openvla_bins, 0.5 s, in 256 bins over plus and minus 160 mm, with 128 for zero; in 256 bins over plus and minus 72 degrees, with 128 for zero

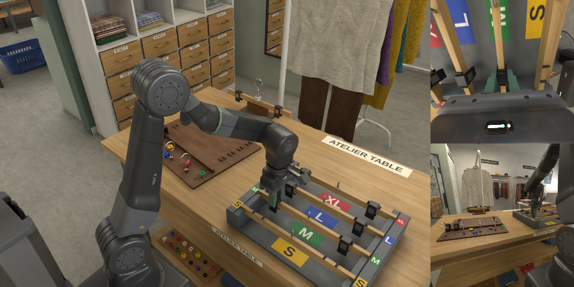R 186 174 1026, 5 80 59, -69 46 -56, 21. Base. Camera 834, -5 -80 -59

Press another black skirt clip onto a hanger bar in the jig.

128 125 126 128 128 128 89 128 128 128
